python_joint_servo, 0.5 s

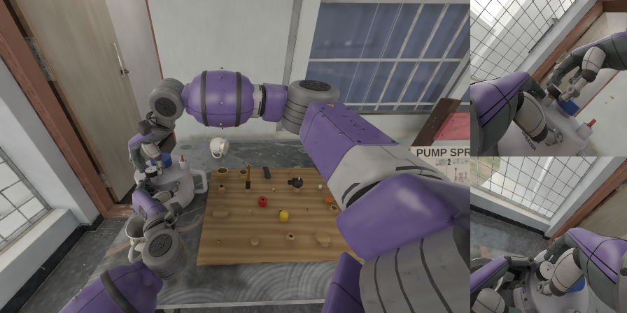R joints 141 52 -100 97 85 -58 26, 612 -186 177, -1 -1 -100, 92 38 -1, 43, tips 15 18 124, 24 76 125, 6 76 125, -10 41 61. L joints 86 2 -80 91 -38 -66 160, 593 -201 132, 61 -78 -13, -79 -58 -20, 42, tips 15 -8 125, 15 -85 126, 6 -44 74, -10 -40 66. Torso joints 287. Base. Head -48 31. Camera 182 -67 443, 58 -64 -51, -74 -67 0
right.servo_j([2.469, 0.903, -1.746, 1.690, 1.489, -1.018, 0.452])
right.gripper.move(0.043)
right.move_thumb(0.015, 0.018, 0.124)
right.move_index(0.024, 0.076, 0.125)
right.move_middle(0.006, 0.076, 0.125)
right.move_ring(-0.010, 0.041, 0.061)
left.servo_j([1.494, 0.043, -1.400, 1.583, -0.662, -1.158, 2.788])
left.gripper.move(0.042)
left.move_thumb(0.015, -0.008, 0.125)
left.move_index(0.015, -0.085, 0.126)
left.move_middle(0.006, -0.044, 0.074)
left.move_ring(-0.010, -0.040, 0.066)
torso.move(0.287)
base.move(0.000, 0.000, 0.000)
head.move(-0.838, 0.535)

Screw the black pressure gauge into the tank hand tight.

right.servo_j([2.274, 0.747, -1.497, 1.172, 2.101, -1.344, -0.969])
right.gripper.move(0.044)
right.move_thumb(0.015, 0.017, 0.124)
right.move_ring(-0.010, 0.040, 0.065)
left.servo_j([1.491, 0.042, -1.399, 1.578, -0.655, -1.155, 2.792])
left.gripper.move(0.041)
left.move_index(0.013, -0.084, 0.125)
head.move(-0.836, 0.535)
